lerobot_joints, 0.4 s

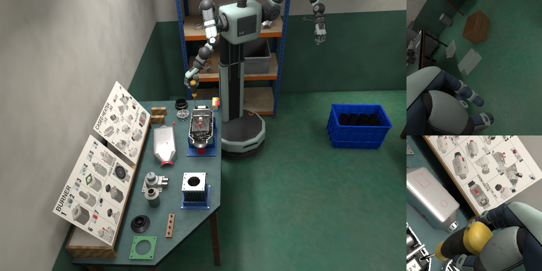R joints 141 22 -9 87 50 -26 48, 472 -526 1108, 9 4 -100, -21 -98 -5, 24, tips 12 19 104, 20 57 106, 5 54 105, -8 36 47. L joints 170 20 -24 121 -13 -16 -42, 454 330 1151, -1 1 -100, -95 30 1, 5, tips 13 -26 104, 13 -52 106, 5 -36 63, -9 -34 56. Torso joints 821. Base. Camera 1854 -951 2060, -70 23 -68, 38 92 -7
{"right_j1.pos": 141.2, "right_j2.pos": 22.2, "right_j3.pos": -9.5, "right_j4.pos": 87.3, "right_j5.pos": 49.8, "right_j6.pos": -26.3, "right_j7.pos": 48.4, "right_grip.pos": 30, "right_thumb_x.pos": 11.5, "right_thumb_y.pos": 18.8, "right_thumb_z.pos": 104.4, "right_index_x.pos": 19.7, "right_index_y.pos": 56.8, "right_index_z.pos": 105.8, "right_middle_x.pos": 4.7, "right_middle_y.pos": 54.2, "right_middle_z.pos": 104.6, "right_ring_x.pos": -8.5, "right_ring_y.pos": 36.4, "right_ring_z.pos": 46.8, "left_j1.pos": 170.0, "left_j2.pos": 19.5, "left_j3.pos": -24.0, "left_j4.pos": 120.7, "left_j5.pos": -13.3, "left_j6.pos": -15.6, "left_j7.pos": -42.2, "left_grip.pos": 6, "left_thumb_x.pos": 12.9, "left_thumb_y.pos": -26.4, "left_thumb_z.pos": 104.3, "left_index_x.pos": 13.1, "left_index_y.pos": -51.9, "left_index_z.pos": 105.7, "left_middle_x.pos": 5.5, "left_middle_y.pos": -36.4, "left_middle_z.pos": 62.7, "left_ring_x.pos": -8.5, "left_ring_y.pos": -34.0, "left_ring_z.pos": 55.5, "t1.pos": 821.1, "forward.pos": 0.0, "left.pos": 0.0, "turn_left.pos": 0.0}

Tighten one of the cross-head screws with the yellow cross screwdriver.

{"right_j1.pos": 127.0, "right_j2.pos": 16.6, "right_j3.pos": -10.9, "right_j4.pos": 65.0, "right_j5.pos": 64.5, "right_j6.pos": -53.0, "right_j7.pos": 60.6, "right_grip.pos": 11, "right_thumb_x.pos": 15.3, "right_thumb_y.pos": 41.5, "right_thumb_z.pos": 97.6, "right_index_x.pos": 17.9, "right_index_y.pos": 43.3, "right_index_z.pos": 101.7, "right_middle_x.pos": 5.2, "right_middle_y.pos": 45.5, "right_middle_z.pos": 100.8, "right_ring_x.pos": -8.4, "right_ring_y.pos": 36.4, "right_ring_z.pos": 46.8, "left_j1.pos": 170.4, "left_j2.pos": 19.6, "left_j3.pos": -24.3, "left_j4.pos": 121.1, "left_j5.pos": -13.4, "left_j6.pos": -15.6, "left_j7.pos": -42.4, "left_grip.pos": 7, "left_thumb_x.pos": 12.8, "left_thumb_y.pos": -25.6, "left_thumb_z.pos": 104.9, "left_index_x.pos": 12.8, "left_index_y.pos": -52.1, "left_index_z.pos": 105.4, "left_middle_x.pos": 5.4, "left_middle_y.pos": -36.7, "left_middle_z.pos": 62.9, "left_ring_x.pos": -8.5, "left_ring_y.pos": -34.0, "left_ring_z.pos": 55.6, "t1.pos": 821.2, "forward.pos": 0.0, "left.pos": -0.2, "turn_left.pos": 0.0}
